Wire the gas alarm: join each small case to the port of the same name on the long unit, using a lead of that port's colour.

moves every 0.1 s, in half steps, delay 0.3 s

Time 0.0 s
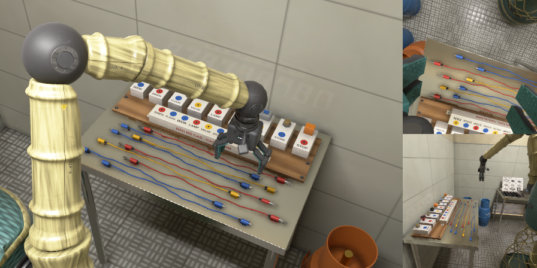C547 R537749461500600499408500540112e440631421

hold
B505500498
B518500494
B533500489
B545499486
B550499484
B548499486
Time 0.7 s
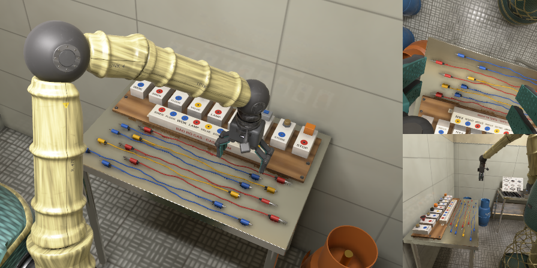C547 R541748464500600500409500542112e444631427

B538500489
B524500493
hold
hold
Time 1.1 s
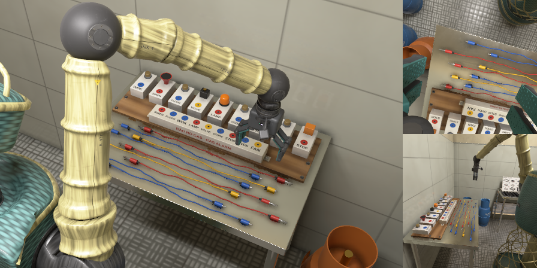C547 R554749476500600499411500545112e455631442

hold
hold
hold
R487504509498502501460
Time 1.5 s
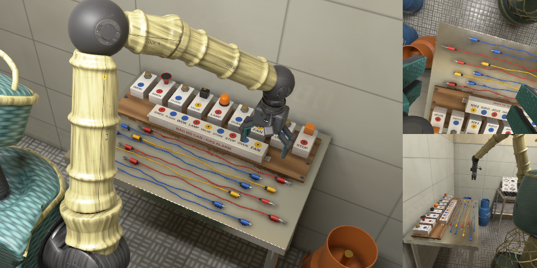C547 R555748476500600500411500546112e456631443

R466506517499504503460
R440516539498508508460
R418526558495514515460e485504510
R403534568494520520462e496502505
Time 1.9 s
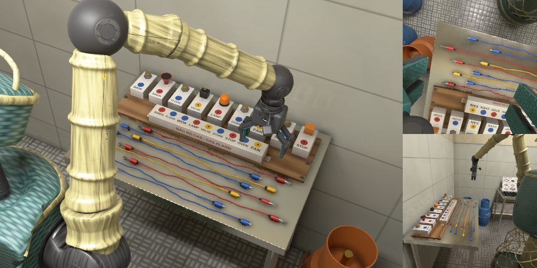C547 R552750479499600499412500547089e454632445

R395532570494524523500e507502503
R392532572491526527500e516506506
R393532574491528530500e530506509
R394532576492532532500e531512518
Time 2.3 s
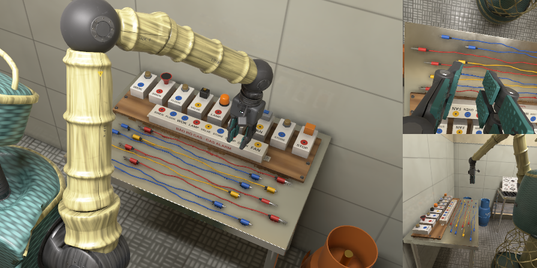C547 R532756492486599496420491559030e452633447

R397532576493534533500e550508511
R396532575491536534500e553514516
R398530574491536537500e542522528
R397532576491536537500e531530540
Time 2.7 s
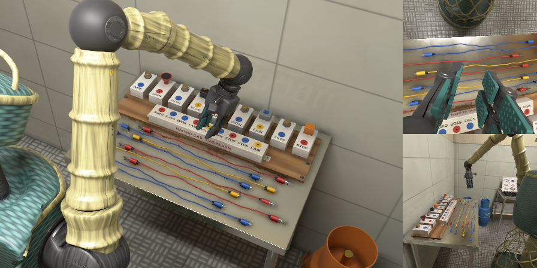C547 R510764508464593494438481576030e458635450

R397534576491538537500e531532540
R399534575491538537500e532532539
R400532574491538537500e532534539
R400534574491538537500e532536539
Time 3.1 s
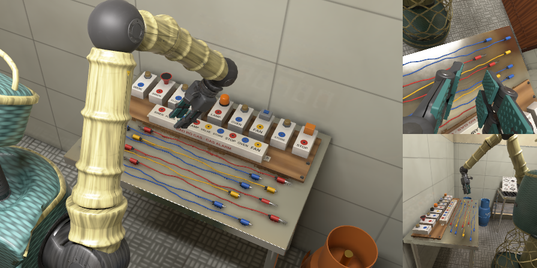C547 R487771524441581500467476591030e464641458

R400534574491538537500e531538540
R399536575491536537500e529540541
R399538575491536534500e527544542
R402544573492534532500e524548544
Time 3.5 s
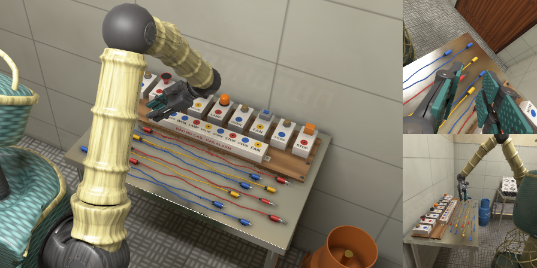C547 R466778540424563512499479598030e469649467

R404550569494532530500e524556549
R416572562494530528500e530572557
R435594550493528526500e536588563
R460608533494524520500e542596561
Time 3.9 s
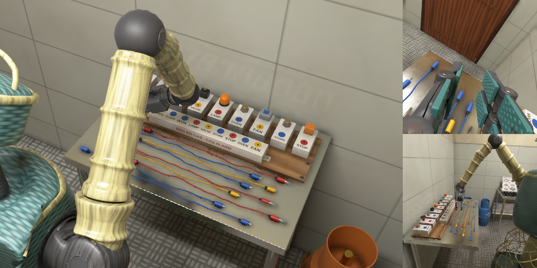C547 R444788555415546528526489596030e473659477

R479606519496520517500e542594554
R493580507499512510500
R499550503499506503500
R503522501
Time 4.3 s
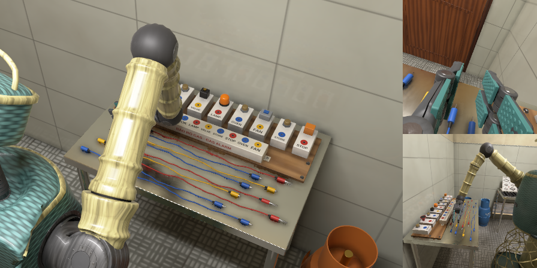C547 R434809562415534540542499591030e481679490

hold
R500502500
R500502500
hold
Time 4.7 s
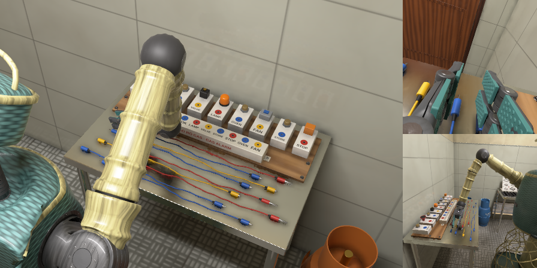C547 R433815563415533542545500590030e484685492

hold
R498504497
R495512496
R492522495500498500500
R492528495e497524514
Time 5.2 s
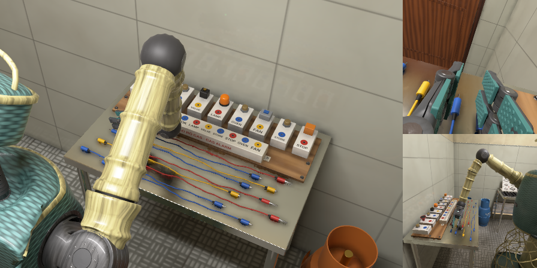C547 R433816563415533542545500589030e484685492

R495524496e498522511
R497516499e500516507
R500508500e501508504
hold
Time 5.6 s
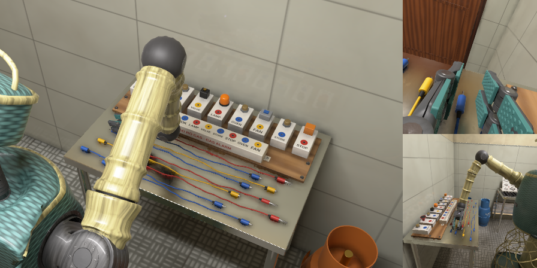C547 R432820562415533541544500590030e484689495

hold
hold
R499500498500500500489
R497504499
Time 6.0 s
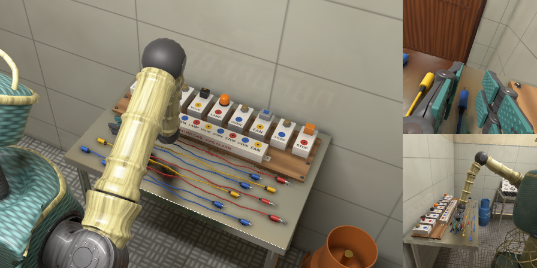C547 R432822562415533541544500590030e484690495

R498510501
R498512501
R500512500
R500510500
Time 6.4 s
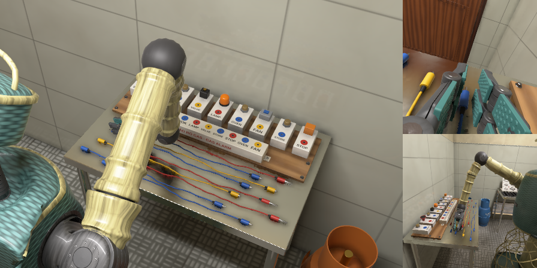C547 R432823562415533541544500590019e484691496

R500510500
R500512500
R500512500
R500510500
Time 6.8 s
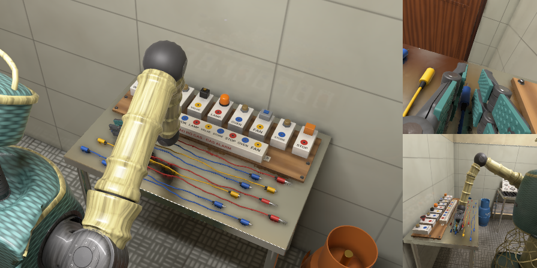C547 R432825562415533541544500590019e484693496

R500500500
hold
hold
hold
